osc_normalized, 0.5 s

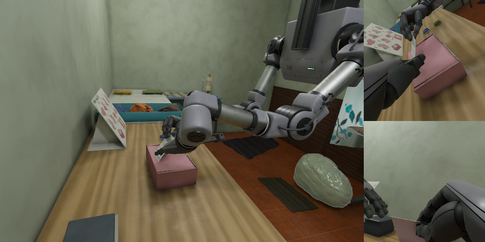R 620 -22 940, 36 77 -53, 71 14 69, 0, tips 15 40 124, 21 51 125, 5 51 126, -12 43 55, -28 40 51. L 605 216 914, 0 0 -100, -24 97 0, 28, tips 55 -104 74, 30 -141 100, 5 -153 102, -20 -145 98, -44 -123 85. Base. Camera 704 740 1256, -17 -94 -31, -99 16 6

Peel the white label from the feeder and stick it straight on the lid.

[-0.084, -0.015, -0.088, 0.002, -0.021, -0.013, 1.00, 0.000, 0.000, 0.000, 0.000, 0.000, 0.000, 0.000, 0.000, 0.000, 0.000, 0.000, 0.000, 0.000, 0.000, 0.000, 0.000, 0.000, 0.000, 0.000, 0.000, 0.000, 0.43, 0.000, 0.000, 0.000, -0.005, 0.014, 0.013, 0.000, 0.000, 0.000, 0.000, 0.000, 0.000, 0.000, 0.000, 0.000, 0.000, 0.000, 0.000]
